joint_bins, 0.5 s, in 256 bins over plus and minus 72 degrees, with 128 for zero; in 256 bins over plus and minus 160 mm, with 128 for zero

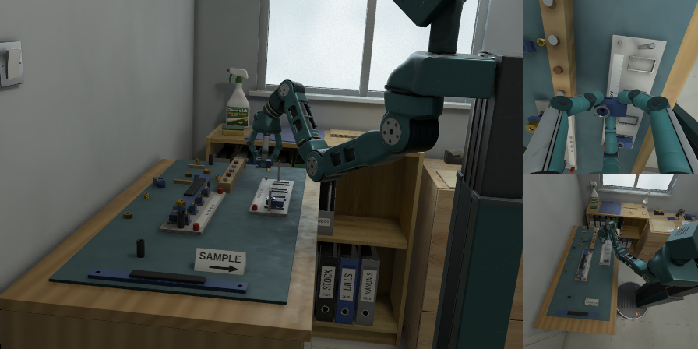R joints 53 56 84 20 -100 162, 459 -428 962, 6 -2 -100, -92 39 -6, 29, tips 0 -22 152, 18 10 151, -23 13 153. Torso joints 534. Base. Camera 269 1308 1409, 11 -96 -27, -99 -12 5

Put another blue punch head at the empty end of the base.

142 124 120 131 138 121 25 128 128 128 128 128 128 128 128 128 128 128 128 128
